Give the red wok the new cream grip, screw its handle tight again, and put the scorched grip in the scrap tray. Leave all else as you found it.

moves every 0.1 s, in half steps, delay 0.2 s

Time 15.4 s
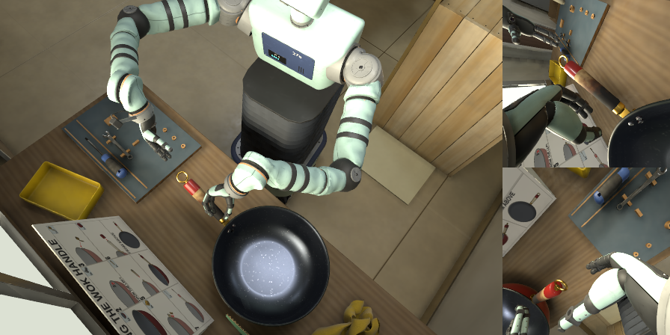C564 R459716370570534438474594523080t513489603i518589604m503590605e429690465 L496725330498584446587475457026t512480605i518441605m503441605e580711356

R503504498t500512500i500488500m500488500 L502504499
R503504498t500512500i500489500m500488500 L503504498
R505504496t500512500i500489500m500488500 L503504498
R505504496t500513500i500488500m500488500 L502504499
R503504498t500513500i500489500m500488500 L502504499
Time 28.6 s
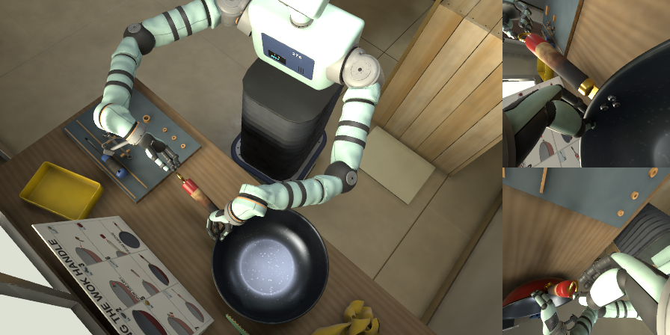C564 R461724363558520421559557557015t513525604i517554606m503553605e434700456 L497743319498584446586474456000t512466603i518457605m503456604e581719358

R505492504575536433500
R505492504570532440500
R504496502542520463500
R504496502513508488500
hold
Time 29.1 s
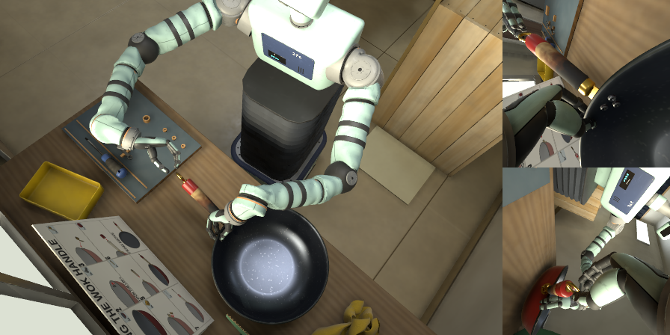C564 R461724363551543425586473544015t513525604i517554606m503553605e435705455 L497743319498584446586474456000t512466603i518457605m503456604e581719358

hold
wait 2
R504496505 Lm501519486
hold
R505496504
hold
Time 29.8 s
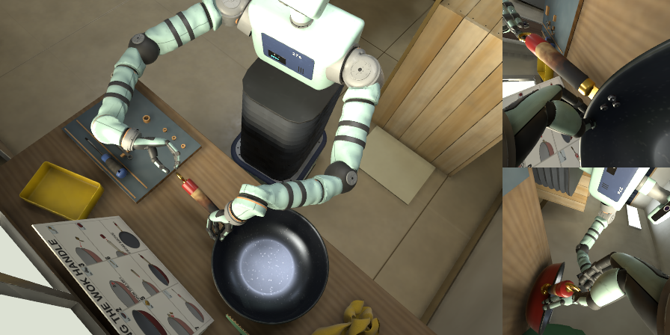C564 R461724363551543425586470541015t513525604i517554606m503553605e435706455 L497743319498584446586474456000t512466603i518457605m504456604e581719358

hold
hold
R514502492492494506500
R525508484487492512500t500502500i500496500m500497500
R527508482490494510500t500505500i500494500m500495500
R524506485492496509500m500495500
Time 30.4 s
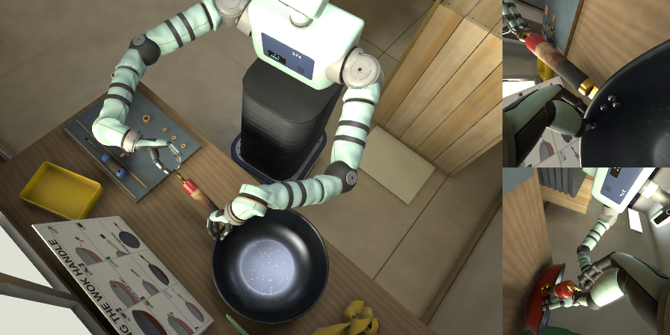C564 R464725361551542425586476546015t513525604i517553606m503552605e436706453 L497743319498584446586474456000t513466603i518457605m504456604e581719358

R514504492468486527500t500504500i500494500m500495500
R506502501440472550500t500504500i500494500m500495500
R501500504429466561500t500504500i500494500m500495500
R500498503427466565500t500504500m500495500
R500498503427466565500t500503499i500495498m500499499
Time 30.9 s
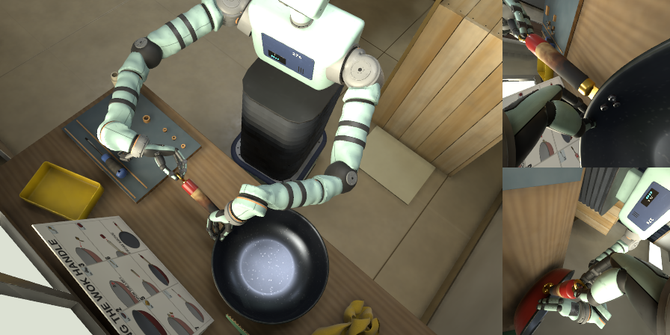C564 R466727358554528421575525561002t513531605i517546607m503545605e437703450 L497743319498584446586474456000t513466603i518457605m504456604e581719358

R500498503428464564500t500509497i500492497m500499499
R498498501428464564500t501515494i499490496m500498498
R498496501427466563500t501517493i499490496m500497498
R498494501427466563500t501517493i499490496m501495498
R498494501427466563500
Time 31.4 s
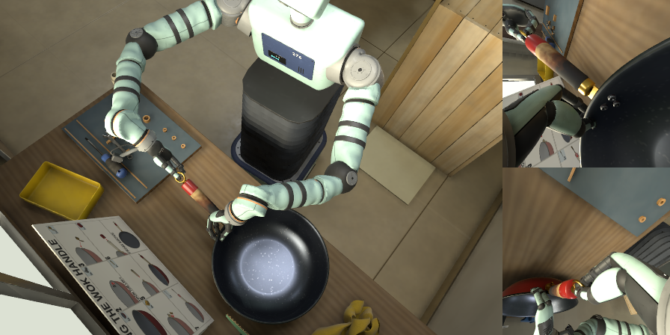C564 R466727358569511429519592533000t514533604i517541605m503542604e433700457 L497743319498584446586474456000t513466603i518457605m504456604e581719358

R498492501427466563500t501515494
R500492500427464563500
R500492500425464564500
R501492502426466561500t500512496i500492497m500498499
R501492502426466561500t500504499i500497499m500499500
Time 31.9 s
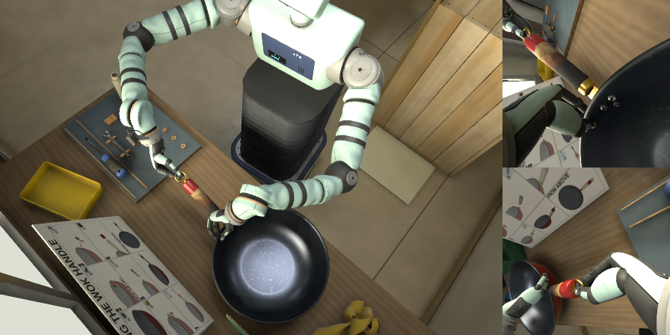C564 R467726358585514448462584461000t514533604i516542605m504541604e430704465 L497742319498584446586474456000t513466603i518457604m504457604e581719358

R501492502434468555500t500499500i500501500m500501500 Lt508459469i497527481m501519485
R502494503473488520500t500499500i500501500m500502500
R501496504515510484500t500498500i500501500m500502500
R496494508536518468500t500498500i500502500m500503500
R490490513542520463500t500494500i499508500m500507500
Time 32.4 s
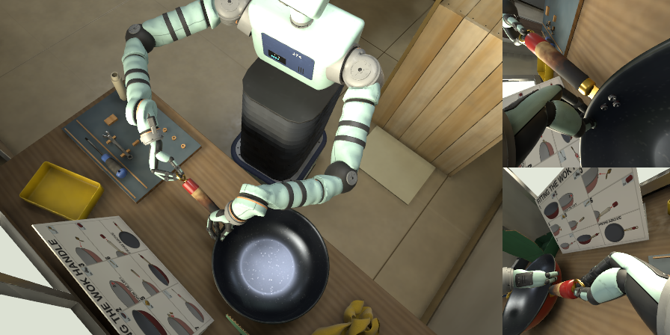C564 R466726358587522456452552430000t513531604i516543606m504543604e429709468 L497743319498584446586474456000t513466603i518458604m504457603e581719358

R483488520545522461500t500491500i500514499m500510500
R478488524550524457500t499494500i501514497m499509500
R483490520560530447500t499498500i502510497m499507500
R491494512571534439500t500501500i501501500m499502500
R498496507576536435500t500502500i501496501m500499500
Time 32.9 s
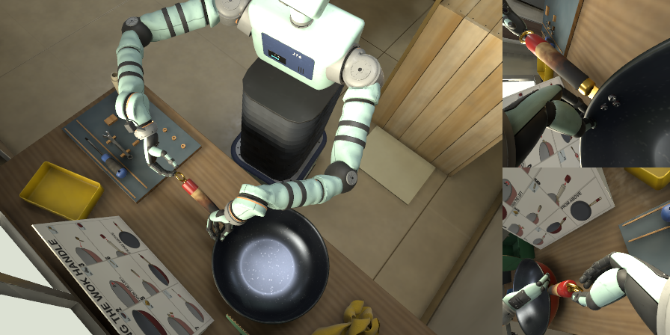C564 R461724362581509442476595482020t513524604i517558603m504555605e428702468 L497743319498584446586474456000t513466603i518457604m504457603e581719358

R504496505578536434500i500495502
R504496505578536434500
R506496505576536435500
R506496505576536435500
R506494505576536435500
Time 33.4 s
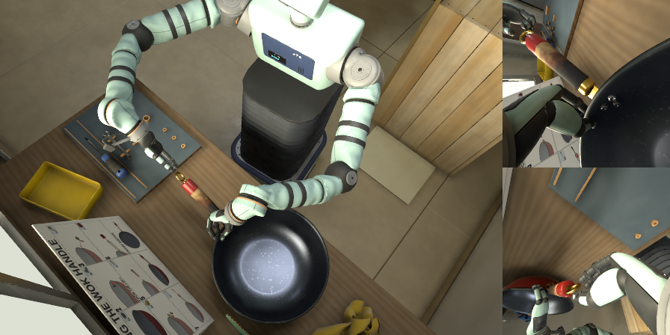C564 R461724363565513425536582545015t513526604i517553606m504553605e432699459 L497743319498584446586474456000t513466603i518457604m504457603e581719358

R505494504576536435500
R505494504576536435500
R505494504576536435500e512518483
R505494504575538433500
R504492502575538433500
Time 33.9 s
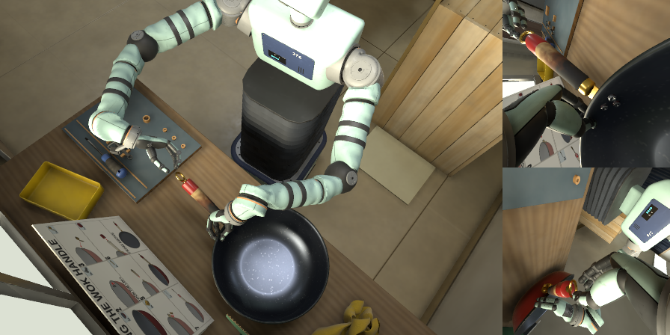C564 R461724363551538423585491552015t513526604i517553606m504553605e435702454 L497743319498584446586474456000t513466603i518457605m504457603e581719358

R504494502570534437500
R502496503544520462500
R502496503515508486500
hold
hold
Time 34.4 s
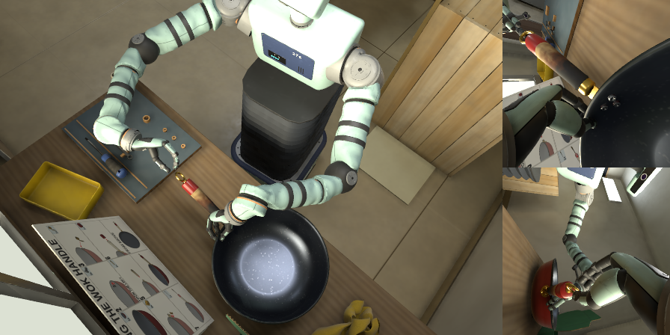C564 R461724363553551432580444521015t513526604i517553606m504553605e434707457 L497743319498584446586474456000t513466603i518457604m504457603e581719358

R512502493496498505500
R525510484493496508500t500502500i500496500m500498500
R528510481494496505500t500504500i500494500m500496500
R522506486490496507500t500504500i500494499
R515504494464484532500t500504500i500493499m500496500
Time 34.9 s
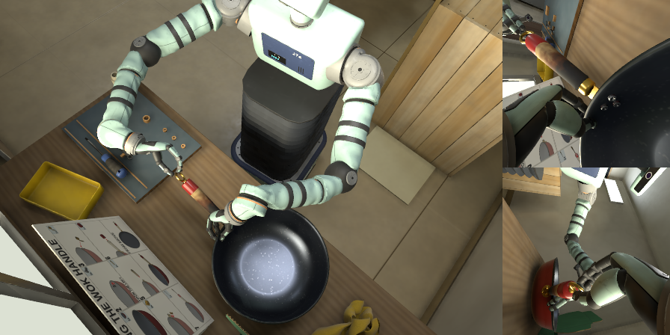C564 R465726360553550431581447524011t513527604i517550606m504552605e437708453 L497743319498584446586474456000t513466603i518457604m504457603e581719358

R507502502433470558500t500504500i500494500m500496500
R501500504422462569500t500504500i501500500m500496500
R501502504419460571500t500504500i500501499m500496500
R500500503419460571500t499500500i500501499m500496500
R500500503419460571500t500502499i500498499m500499500
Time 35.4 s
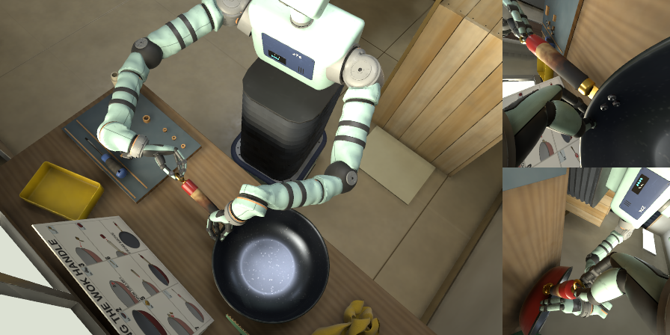C564 R466727359553531421579515559002t513531605i518547606m504546605e438704450 L497743319498584446586474456000t513466603i518457605m504457603e581719358

R498500501417460573500t500507497i500492498m500500499
R498498501419460571500t501514495i500489497m500499499
R498496501419462571500t501518493i499487495m500497498
R497496500417462570500e483496530
R497496500417460570500
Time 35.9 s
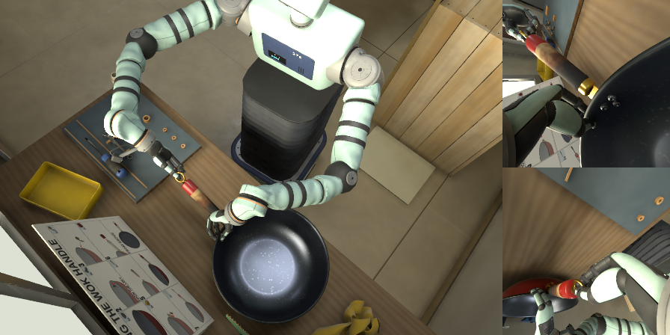C564 R466727358569511429519593533000t514535604i518543605m504543604e433700456 L497743319498584446586474456000t513466603i518457605m504457603e581719358

R498494501417460570500t501513495
R498492501417462570500
R500492503417462570500t501510496i500493497
R501492502417460570500t500503499i500498499m500499500
R501492502424464562500t500499500i500500499m500501500
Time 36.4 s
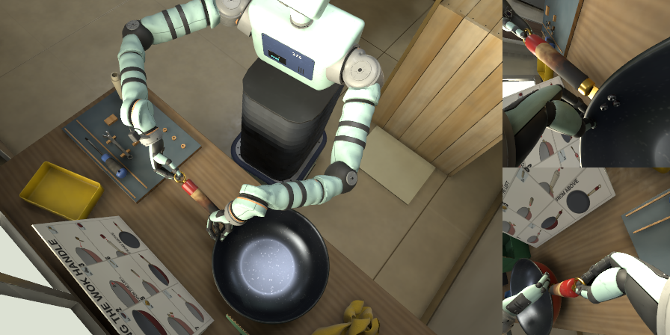C564 R466726358585516451459578453000t514536603i517543605m504543604e429703466 L497743319498584446586474456000t513466603i518457605m504457603e581719358

R500494503466486525500t500498500i500501500
R501496504514510485500t500498500i500501500m500502500
R496494508538518467500t500498500i500502500m500503500
R489492516542520463500t499494500i500506500m500506500
R483488520545522461500t499494500i500508500m500507500
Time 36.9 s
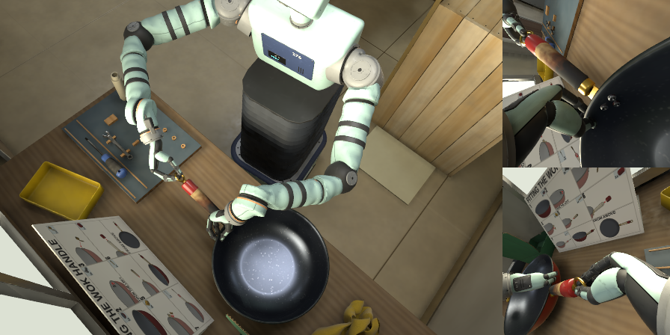C564 R465725359587518454455566440001t514533604i517547605m504547604e429706468 L497743319498584446586474456000t513466603i518457604m504457603e581719358

R478486524550524457500t499494501i500507500m500507501
R483490518560530450500i500504500m500504501
R490494510570534440500i500501501m500501501
R498496507576536435500i500499500
R503498508576536435500
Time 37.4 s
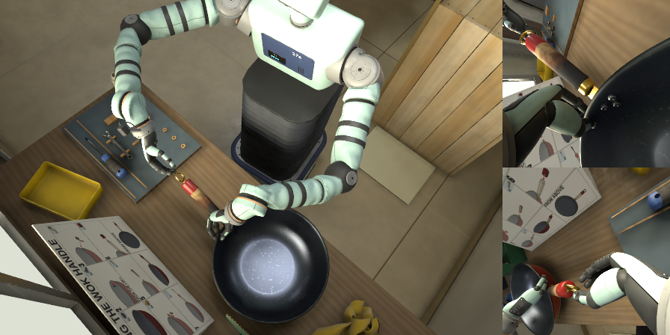C564 R460724362579509439482598491016t513526605i517554605m504554605e429699466 L497743319498584446586474456000t513466603i518457604m504457603e581719358

R506498505576536435500
R505496504576536435500 Lt507459469
R506494505575536436500
R506494505575536436500
R505494504576536435500
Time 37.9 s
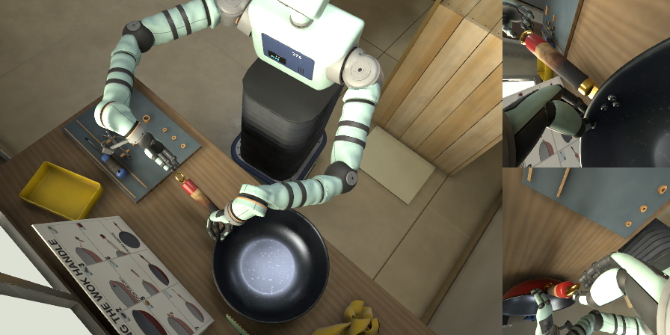C564 R460724363561517423549569553015t513526605i517553605m504553605e432698458 L497743319498584446586474456000t513466603i518457604m504457603e581719358

R505494504576536435500
R505494504575536433500
R505494504573536435500
R504492502575538436500
R504494502571534439500e500518510
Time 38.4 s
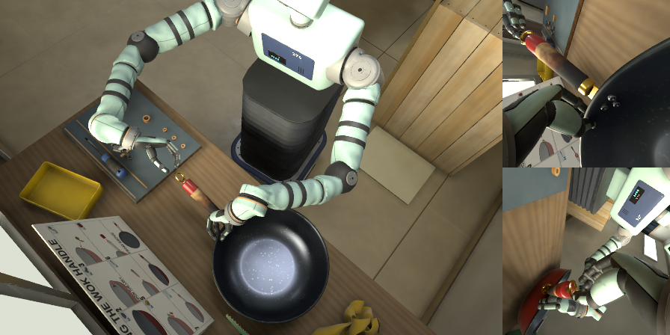C564 R461724363552540424586482549015t513526605i517553605m504553605e435704454 L497743319498584446586474456000t513466603i518457604m504457603e581719358

R502494503543522460500
R501496504513508488500
hold
hold
R516504491
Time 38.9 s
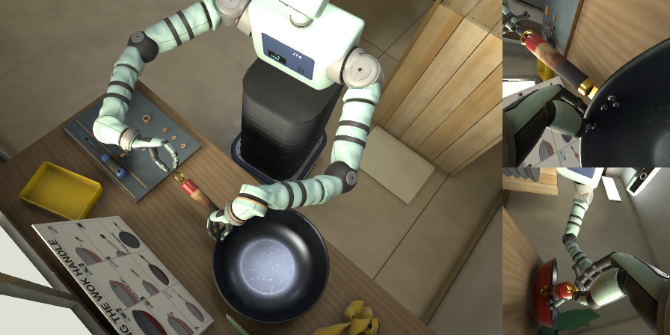C564 R461724363553550432581445521015t513526605i517553605m504553605e434706457 L497743319498584446586474456000t513466603i518457604m504457603e581719358

R527510480500498500500t500504500i500498500m500497500
R527508480t500506500i500496500m500495500 Lm502520484
R524506485494498505500m500495500
R516504495464484529500t500506500i500496500m500494500
R505502504433470558500t500506500i500496500m500494500
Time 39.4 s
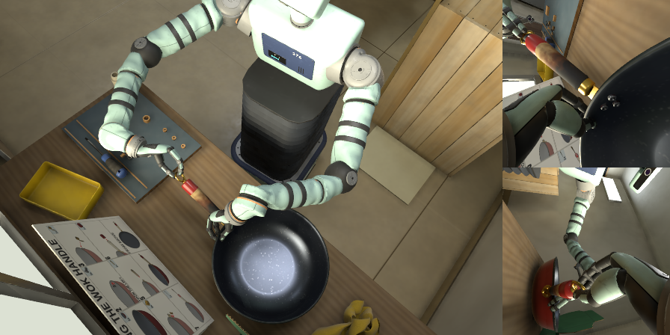C564 R466726359553550432581446524007t513530605i517550605m504549606e437707452 L497743319498584446586474456000t513466603i518457604m503457603e581719358

R501500504420462570500t500506500i500495500m500494500
R501500504419460571500t500503498i500498499m500499499
R501500502417460570500t500508496i500495497m500499498
R500500503417460570500i500496498
R498500501417462573500t500508497i500495498m500499499
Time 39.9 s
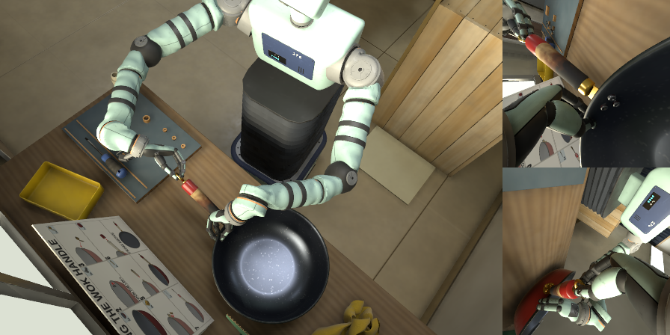C564 R466727358556527421573530562000t513534605i517548605m504544605e438701450 L497743319498584446586474456000t513466603i518457604m503457603e581719358

R498498501417462573500i500494499
R498496501419460571500t500508498i500493498m500499500
R498496501417460570500t501510497i500492498m500498500
R498496501417462570500t501512496i499492497
R498494501417462570500t501514495i499491497m500497499
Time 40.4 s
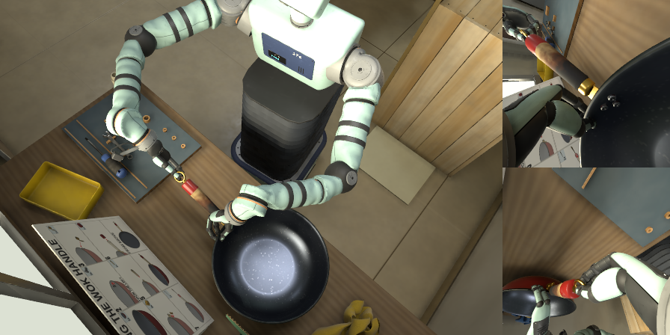C564 R466726358573510433507597521000t513535604i518547605m504543604e433699458 L497743319498584446586474456000t513466603i518457604m503457603e581719358

R500494500416460568500t500515494i499490496m500497498
R500494500416460568500t500510496i500494498
R501494502416462568500t500503499i500498499m500499500
R501494502424466562500t500498500i500501500m500501500
R502494503466486525500t499497500i500502500m500502500
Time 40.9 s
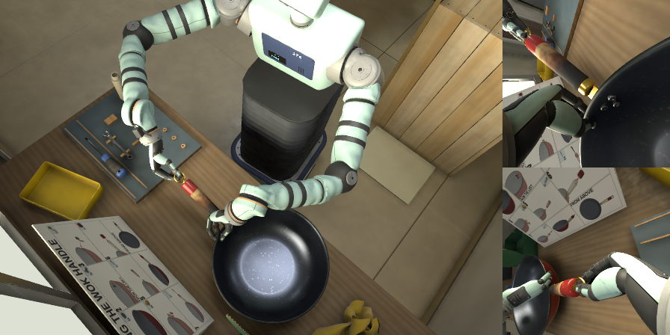C564 R466726358587518454455566440000t515537604i517546605m503542604e429705467 L497743319498584446586474456000t513466603i518457604m503457603e581719358

R501496504514508485500t499497500i500502500m500503500
R496494508538518467500t499497500i500503500m500503500e500476490
R488492514542520463500t499494500i500506500m500507500e498472494
R483490520545522461500t499493500i501507500m500507500
R480488523550524457500t499494500m500507500
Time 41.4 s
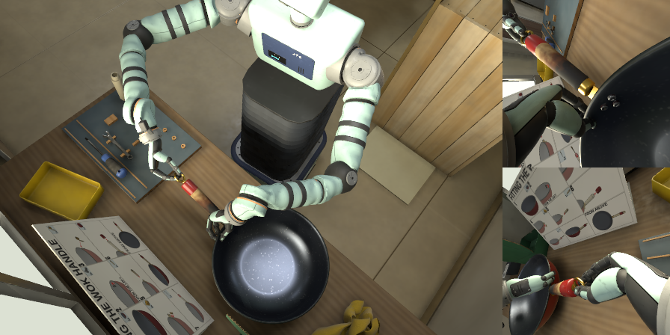C564 R465725359586516452457573447004t514532604i517550605m503547604e429703468 L497743319498584446586474456000t513466603i518457604m503457603e581719358

R483490518560528450500i501501500m500504501
R490492513571534441500t499498500m500501501
R499496508576536438500
R504496505575536436500
R505496504575536436500
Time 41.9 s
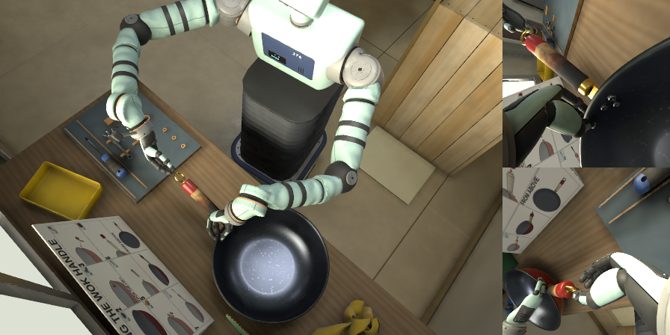C564 R460724362575509435497599510014t513526604i518554605m503553605e430697464 L497743319498584446586474456000t513466603i518457604m503457603e581719358

R506496505576534435500
R506496505575534436500
R506494505576536438500
R505494504576536438500
R505494504575536436500
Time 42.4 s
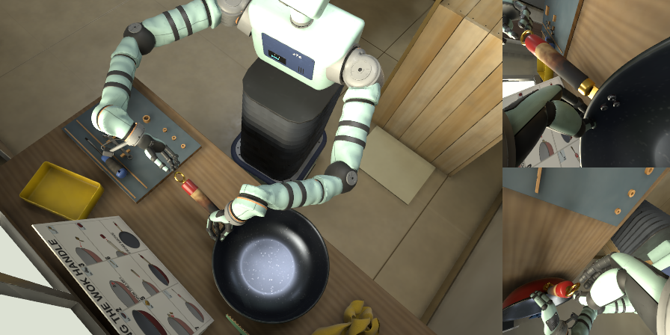C564 R460724363558522422561552560014t513526604i518554605m503553605e434698455 L497743319498584446586474456000t513466603i518457604m503457603e581719358

R504494505575536436500
R504492505575536436500
R504492502573536435500
R504494502570534440500
R504496502542522463500
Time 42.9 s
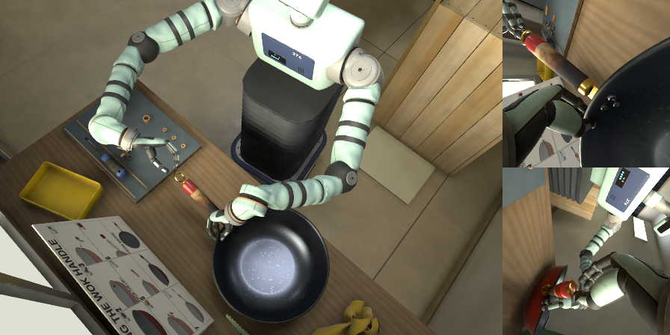C564 R461724363552545428585464539014t513526604i518554605m503553605e435704454 L497743319498584446586474456000t513466603i518457604m503457603e581719358

R502496503513508488500
hold
hold
R515502494500500500500
R525508484t500502500i500499500m500497500
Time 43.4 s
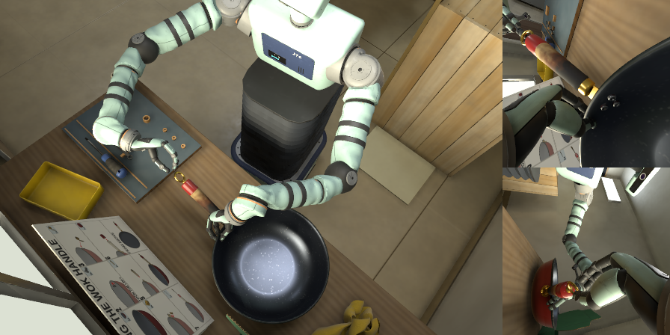C564 R461724363553550432580445522014t513526604i518554605m503553605e434706456 L497743319498584446586474456000t513466603i518457604m503457603e581719358

R527508482t500504500i500497500m500495500e517502472
R525506486494498505500m500495500
R515504494463484531500i500496501m500495500
R504502502432468556500t500503501i500496501m500495500
R502500506419462569500t500503500i500501500m500495500
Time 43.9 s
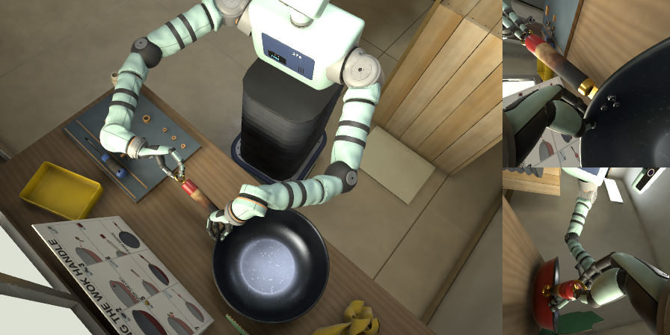C564 R466726358552547429584455532007t513530604i518551605m503548605e438706451 L497743319498584446586474456000t513466603i518457604m503457603e581719358

R502502503419462571500t500501500i500499499m500497500
R500500503419460571500t500505498i500494498m500499499
R500500503417460573500t501509496i500489497m500498498
R498500501417462573500t500508497i500490498
R498498501417462570500t500505498i499494498m500500499
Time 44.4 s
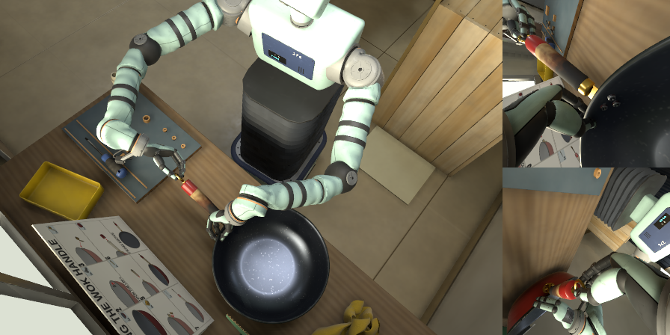C564 R466727358558522422563550560001t513532604i518549605m503543605e437700451 L497743319498584446586474456000t513466603i518457604m503457603e581719358

R498496501417460570500t500506498i499495498
R498496501417460570500t500507498i499494498m501500500
R498494501417462570500t500509497i500494498m500499500 Lt506459470i497526482
R498494501416462571500t500510496i500494497m500498499
R498494501416462571500t500511496i500493497m500498499e488516531
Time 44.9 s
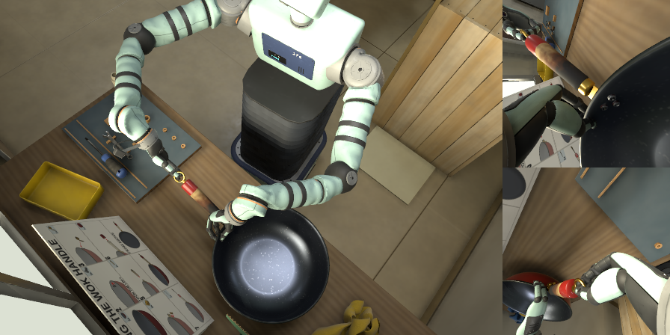C564 R466726358577509437493600506000t514535603i517544604m504542604e432699460 L497743319498584446586474456000t512466603i518457604m503457603e581719358

R500494500416462568500t500510496
R501492502416462568500t499505498i500497499m500501500
R500492503426466561500t498496500i500503500m500507501
R500494503469486526500t498490502i500508501m500510502
R501496504515508486500t498489502i500508501m500510502
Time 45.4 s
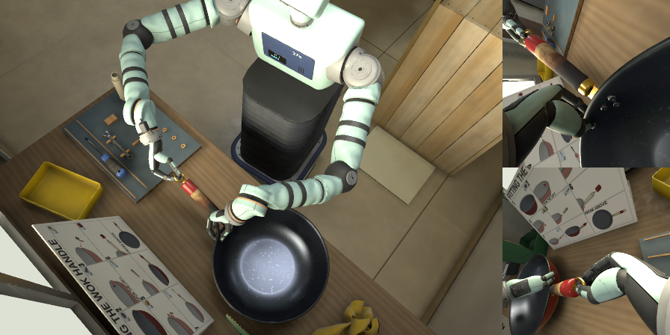C564 R466726358588522457452552429000t514535603i518546605m504544604e429706468 L497743319498584446586474456000t512466603i518458604m503457603e581719358

R496494508536518468500i500507501m500506501
R490492513542520463500t500496500i500503500m500502500
R483490520545522461500t500499500
R480488523549524458500i500499500
R483490518560528450500
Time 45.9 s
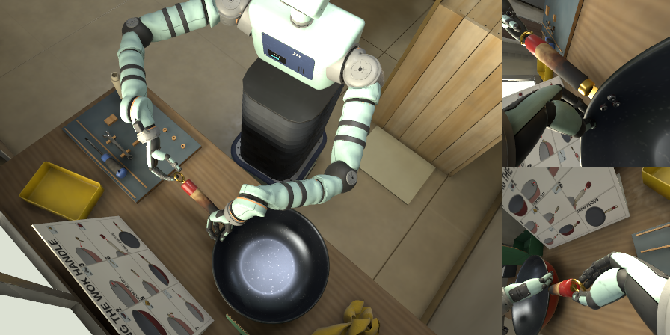C564 R463725360585514450461581456016t513525604i518554605m504553605e429701468 L497743319498584446586474456000t512466603i518458604m503457603e581719358

R490494513571534441500
R499496508576536438500
R504496505576536435500
R506496505576534435500
R506496505575534436500
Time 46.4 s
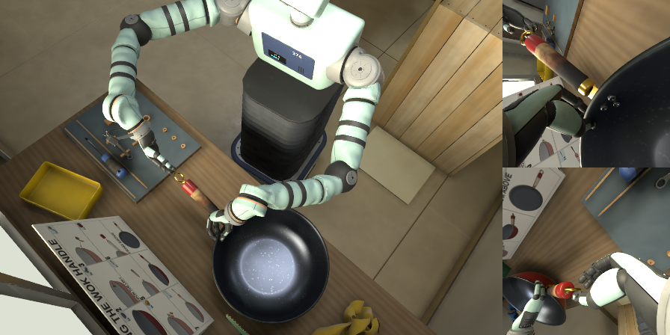C564 R460724363572509431511597524015t513525605i518553605m504553605e430696462 L497743319498584446586474456000t512466603i518458604m503457603e581719358

R506494505575536436500
R506494505576536438500
R505494504576534438500
R505494504575536436500
R505494504575536436500
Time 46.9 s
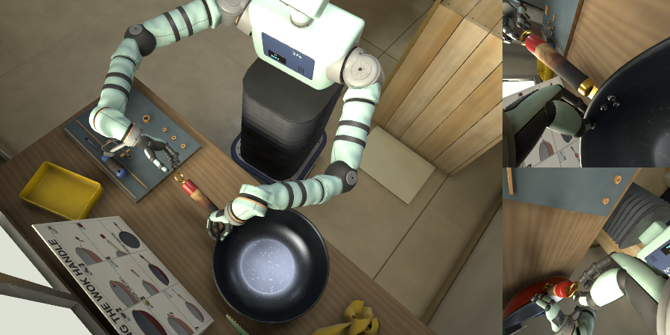C564 R460724363556526421570535562015t513525605i518553605m504553605e435698454 L497743319498584446586474456000t512466603i518458604m503457603e581719358

R505494504575536436500
R504494502575536436500e501522502
R504494502570534440500
R502494503542522463500
R501494504513508488500
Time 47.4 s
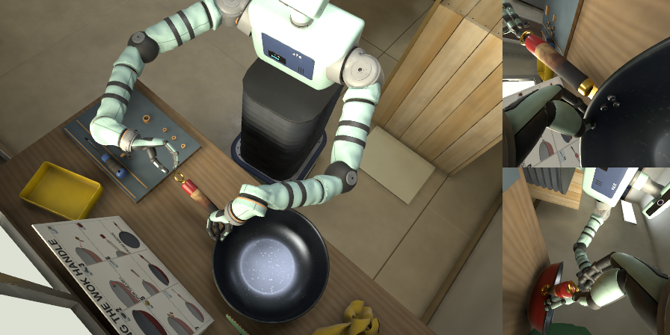C564 R460724363553550432581447524015t513525605i518553605m504553605e435704455 L497743319498584446586474456000t512466603i518458604m503457603e581719358

hold
hold
R517502492
R528508481500498500500t500503500i500497500m500497500
R528508481t500505500i500495500m500495500
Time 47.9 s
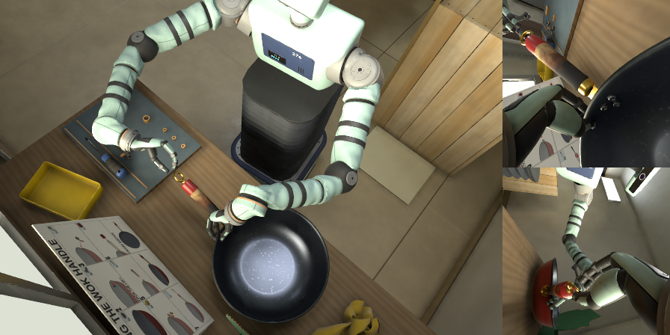C564 R462724362553550432580445522015t513525605i518553605m504553605e435705455 L497743319498584446586474456000t512466603i518458604m503457603e581719358

R525506486494496505500t500505500i500494500m500495500
R516504495463484531500t500505500i500494500m500495500
R507502502432470556500t500505500i500494500m500495500
R501502504419462569500t500505500i500499500m500495500
R500502503417460570500t500502499i500496498m500499499
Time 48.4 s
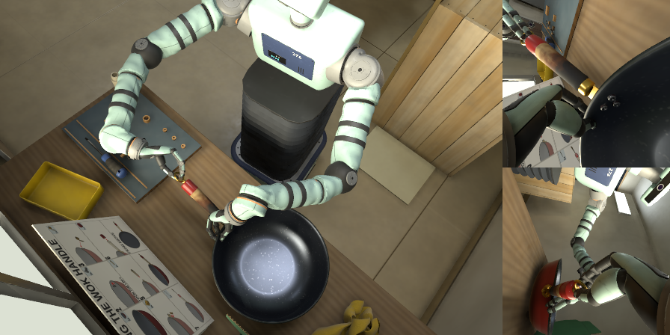C564 R466726358552542426585472544003t513531605i518547606m504547606e438704450 L497743319498584446586474456000t512466603i518457604m503457603e581719358

R500500503417460570500t501508497i500492497m500499499
R501500502416462571500t501511495i500490496m500499498
R500498503416462571500t501509496i500492497
R498496501417462570500t501509497i499492497e485482524
R497496500417462570500t501510496m500498499
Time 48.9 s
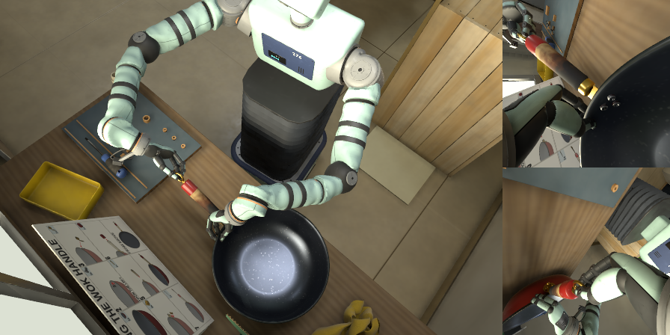C564 R466727358562517423550566555000t513534604i518544605m504544604e436699452 L497743319498584446586474456000t512466603i518457604m503457603e581719358

R498496501416462571500t501512496i499491496
R498496501416462571500t501513495i499492496m500498499
R498494501417462570500
R498494501416462568500i499491496m500498499 Lt508459469m502520483
R500494500416460568500t500509496i500493497
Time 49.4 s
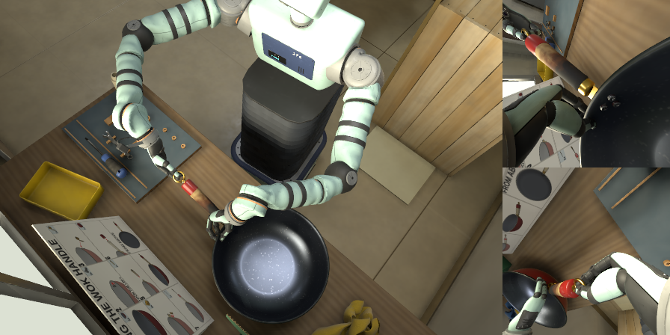C564 R466726358581510442480597489000t514536603i517543605m504543603e431698461 L497743319498584446586474456000t512466603i518457604m503457603e581719358

R501492502416460568500t500503499i500497499m500499500
R502492503423466561500t500499500i500501500m500501500
R501494504466488525500t500498500m500501500
R501496504515508486500t500498500i500501500m500502500
R496494508538518467500t500497500i500502500m500503500
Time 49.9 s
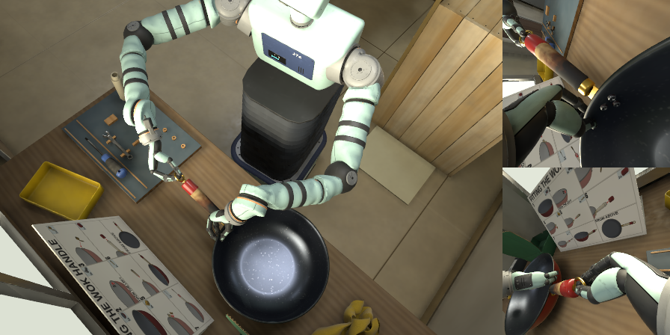C564 R466726358588522458453550428000t514534603i518545605m503544604e429706468 L497743319498584446586474456000t513466603i518458604m503457603e581719358

R488492514542520463500t500494500i500507500m500506500
R482490519547522462500t499494501i500508500m500508501
R480488523551524459500t499494501i500508500m500508501
R484490519561528449500t499497501i500504500m500504501
R491494512571532441500i500501500
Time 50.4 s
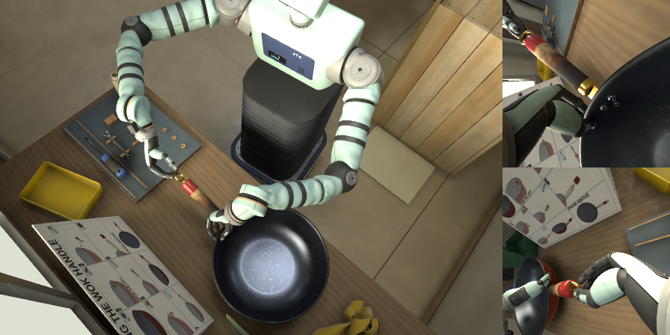C564 R462724361584512447466588466012t514528604i518553605m503553605e428700468 L497743319498584446586474456000t513466603i518458604m503457603e581719358

R498496507576534438500i500499500m500499500
R504496505576536438500
R506496505576536438500i500499500
R506496505576536438500
R505494504576536438500t500499500
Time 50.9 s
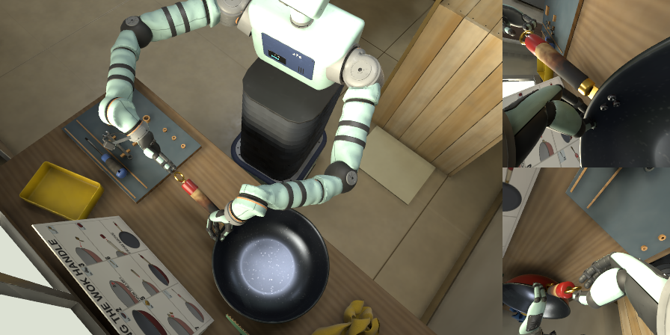C564 R460724362569511428524590536015t513526605i518554605m503553605e431696460 L497743319498584446586474456000t513466603i518458604m503457603e581719358

R505494504575534436500
R506494505575534436500
R506494505575536436500e515514476
R505494504576536435500
R505492504577536437500
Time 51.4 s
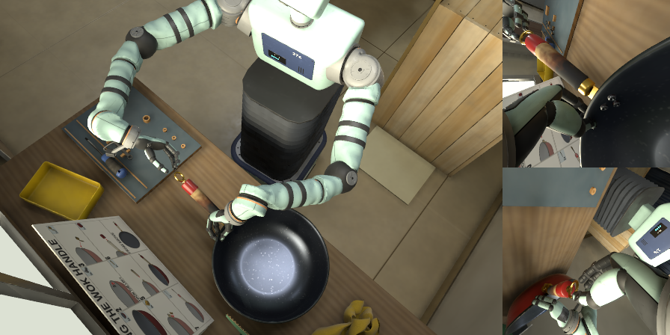C564 R460724363554530422578517561015t513525605i518553605m503553605e435698453 L497743319498584446586474456000t513466603i518458604m503457603e581719358

R505494504576536438500
R502494503568534441500
R502494503542520463500
R502496503515506486500
hold
